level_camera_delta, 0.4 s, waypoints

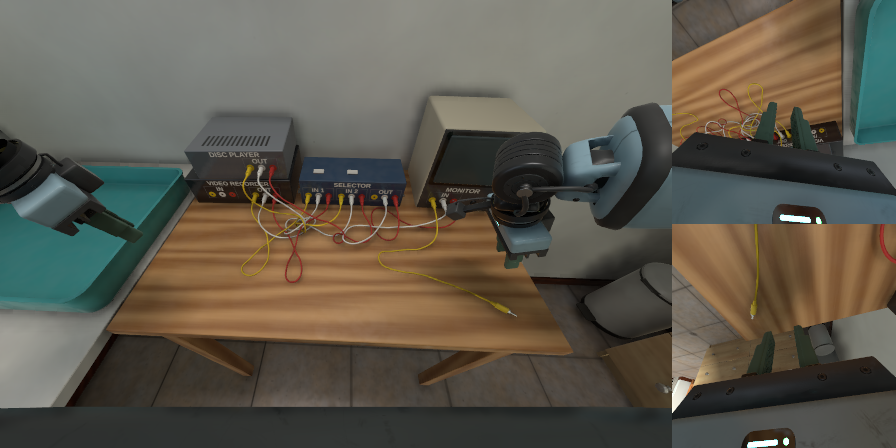R 332 365 241, 40 92 -4, 9 0 100, 28. L -336 277 229, 15 97 20, -82 0 57, 21. Base. Head 0 49. Camera 481, 0 75 66, 100 0 0

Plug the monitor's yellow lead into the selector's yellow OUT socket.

R511556438499559500500 L500500500 B500500500
